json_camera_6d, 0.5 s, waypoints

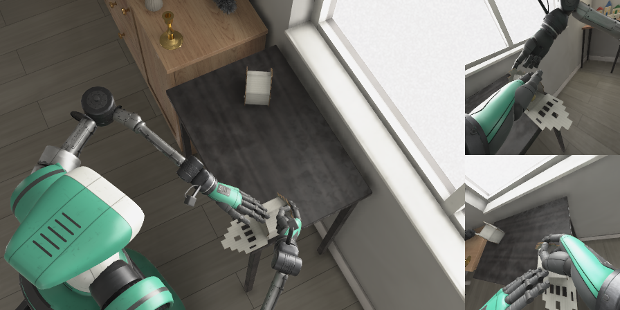R 121 165 1585, -55 -45 71, 82 -15 55, 0, tips 33 78 95, 28 110 122, 5 40 64, -10 38 59, -22 37 55. L -1 201 1626, 10 77 64, -98 -2 19, 30, tips 55 -104 74, 27 -143 97, 5 -154 101, -17 -144 98, -39 -121 88. Base. Camera 2450, 2 -42 -91
{"right": {"position": [0.121, 0.165, 1.585], "rotation": [0.137, -0.883, -0.449, 0.823, -0.151, 0.548], "gripper": 0.000, "thumb": [0.033, 0.078, 0.095], "index": [0.028, 0.110, 0.122], "middle": [0.005, 0.040, 0.064], "ring": [-0.010, 0.038, 0.059], "little": [-0.022, 0.037, 0.055]}, "left": {"position": [-0.001, 0.201, 1.626], "rotation": [-0.158, 0.643, -0.749, -0.982, -0.023, 0.186], "gripper": 0.030, "thumb": [0.055, -0.104, 0.074], "index": [0.027, -0.143, 0.097], "middle": [0.005, -0.154, 0.101], "ring": [-0.017, -0.144, 0.098], "little": [-0.039, -0.121, 0.088]}, "base": [0.000, 0.000, 0.000]}

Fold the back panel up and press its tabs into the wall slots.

{"right": {"position": [0.128, 0.162, 1.588], "rotation": [0.138, -0.882, -0.450, 0.823, -0.151, 0.547], "gripper": 0.000, "thumb": [0.033, 0.078, 0.095], "index": [0.029, 0.109, 0.122], "middle": [0.005, 0.040, 0.064], "ring": [-0.010, 0.038, 0.059], "little": [-0.022, 0.037, 0.055]}, "left": {"position": [-0.002, 0.203, 1.627], "rotation": [-0.151, 0.638, -0.755, -0.985, -0.038, 0.166], "gripper": 0.029, "thumb": [0.055, -0.104, 0.074], "index": [0.027, -0.143, 0.098], "middle": [0.004, -0.154, 0.102], "ring": [-0.021, -0.142, 0.100], "little": [-0.040, -0.123, 0.085]}, "base": [0.000, 0.000, 0.000]}
